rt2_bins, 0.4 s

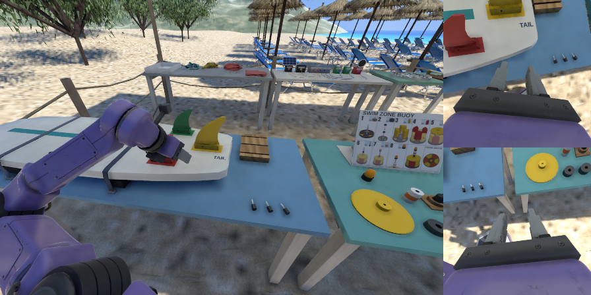R 401 -324 295, 58 27 -77, 42 -91 0, 45. L 397 354 265, 58 3 -82, 4 -100 0, 40. Base. Head 30 36. Camera 125 44 587, 69 41 -59, 51 -86 0

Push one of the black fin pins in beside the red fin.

0 128 128 128 128 128 128 132 153 71 97 128 129 155 146 128 128 128 128 128
